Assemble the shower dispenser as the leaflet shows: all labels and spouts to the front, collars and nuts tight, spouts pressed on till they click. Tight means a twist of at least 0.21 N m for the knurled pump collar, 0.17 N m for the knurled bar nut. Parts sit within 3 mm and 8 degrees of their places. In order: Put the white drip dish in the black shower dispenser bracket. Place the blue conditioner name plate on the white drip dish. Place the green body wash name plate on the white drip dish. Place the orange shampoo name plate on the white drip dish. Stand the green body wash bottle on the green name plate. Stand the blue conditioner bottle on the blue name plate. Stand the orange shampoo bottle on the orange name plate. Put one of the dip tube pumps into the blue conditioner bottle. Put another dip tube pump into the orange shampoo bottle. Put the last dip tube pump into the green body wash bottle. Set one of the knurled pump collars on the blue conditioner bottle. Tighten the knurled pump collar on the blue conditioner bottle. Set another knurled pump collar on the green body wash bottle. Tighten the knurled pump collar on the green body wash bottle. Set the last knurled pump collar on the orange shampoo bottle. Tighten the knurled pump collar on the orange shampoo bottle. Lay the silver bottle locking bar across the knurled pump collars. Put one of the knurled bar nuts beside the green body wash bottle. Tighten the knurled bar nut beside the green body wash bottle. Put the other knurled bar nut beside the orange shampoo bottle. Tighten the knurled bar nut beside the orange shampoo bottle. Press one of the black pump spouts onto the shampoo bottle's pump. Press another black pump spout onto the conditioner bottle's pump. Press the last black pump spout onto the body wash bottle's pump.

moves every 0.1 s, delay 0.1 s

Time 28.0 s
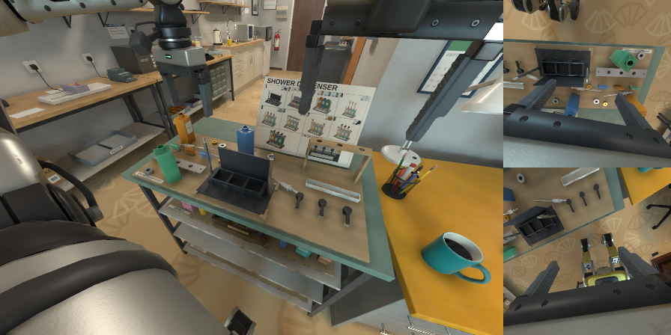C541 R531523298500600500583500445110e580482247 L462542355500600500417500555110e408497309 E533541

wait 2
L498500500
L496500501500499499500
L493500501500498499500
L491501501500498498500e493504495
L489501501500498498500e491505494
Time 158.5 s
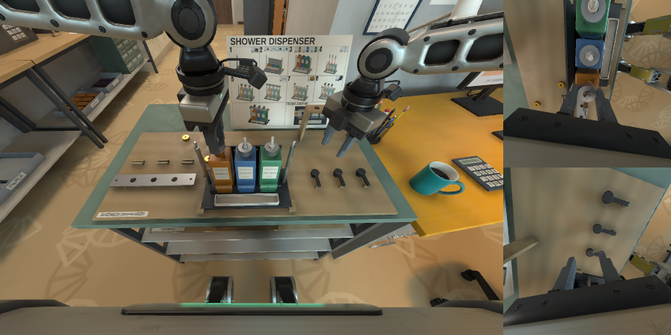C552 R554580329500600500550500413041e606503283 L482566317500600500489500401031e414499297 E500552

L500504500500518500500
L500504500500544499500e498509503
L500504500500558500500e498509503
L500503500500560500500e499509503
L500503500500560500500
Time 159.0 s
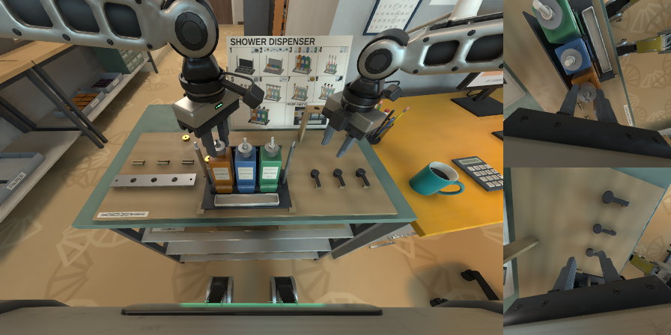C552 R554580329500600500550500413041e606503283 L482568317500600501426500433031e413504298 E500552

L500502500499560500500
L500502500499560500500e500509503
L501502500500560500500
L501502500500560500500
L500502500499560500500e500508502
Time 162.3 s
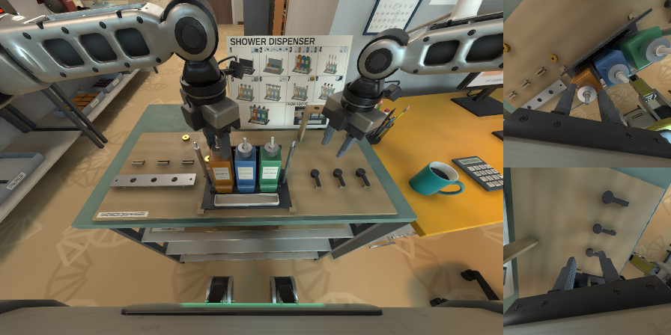C552 R554580329500600500550500413041e606503283 L482569317500600500582500443041e412519301 E500552

L500500500500440500500
L500500500500440500500
L500500500500440501500e502493500
L500500500500440501500
L500500500501440500500
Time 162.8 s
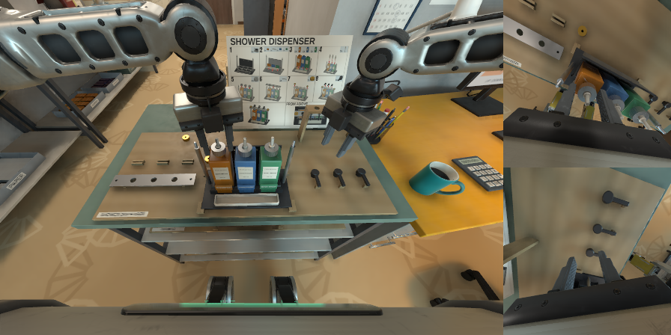C552 R554580329500600500550500413041e606503283 L482569317499600500588501547041e412517301 E500552

L500500500501440500500e500495499
L500500500500440500500
L500500500500440500500e501493499
L500500500500440500500
L500500500500440500500
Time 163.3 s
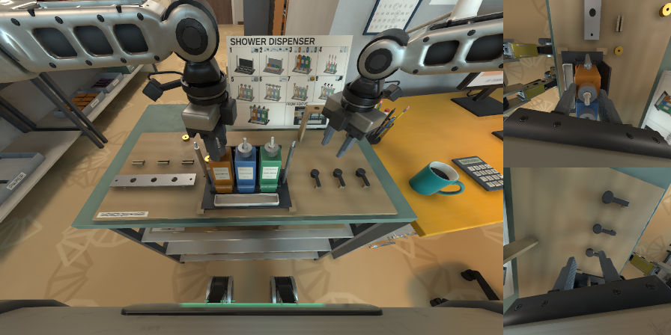C552 R554580329500600500550500413041e606503283 L482569317499600500498500600041e412514300 E500552

L500500500500440500500e499492498
L500499500500440500500
L500499500500440500500
L500500500500439500500
L500501500500439500500e501491498
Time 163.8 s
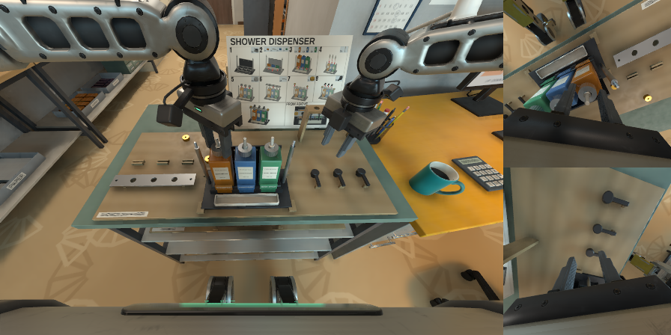C552 R554580329500600500550500413041e606503283 L482568317500600500415500553041e412511300 E500552

L500500500500440500500
L500500500501440500500
L500500500501440500500
L500500500500440500500e502490498
L500500500500440500500
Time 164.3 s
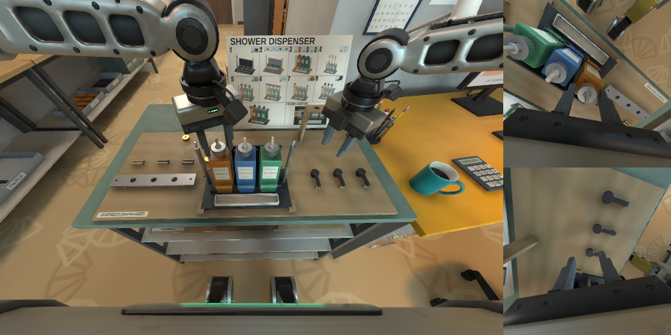C552 R554580329500600500550500413041e606503283 L482569317500600500421500439041e413506299 E500552

L500500500500440500500
L500500500500444500500
L500500500500465500500
L500500500500491500478e501496499
L500500500500522500500
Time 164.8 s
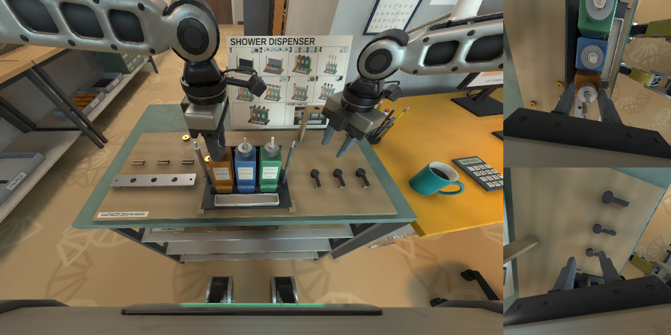C552 R554580329500600500550500413041e606503283 L482569317500600500494500400041e413503298 E500552

L500500500500547500500
L500500500500558500500
L500500500500560500500e500507502
L500500500500560500500
L500500500499560500500
